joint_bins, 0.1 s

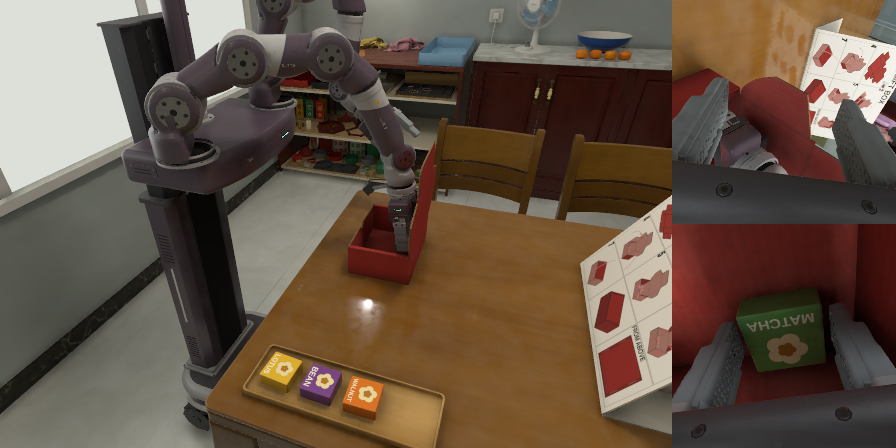R joints -31 60 18 74 -13 20 42, 486 43 819, 15 0 -99, -1 100 -1, 66. L joints 15 13 44 129 -25 -61 -88, 429 206 1000, 81 -16 -57, 57 -1 82, 80. Torso joints 767. Base. Camera 660 -858 1432, -32 79 -53, 93 36 -3

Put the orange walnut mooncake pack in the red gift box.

127 116 129 137 128 129 129 179 128 128 128 128 128 128 128 216 128 128 128 128
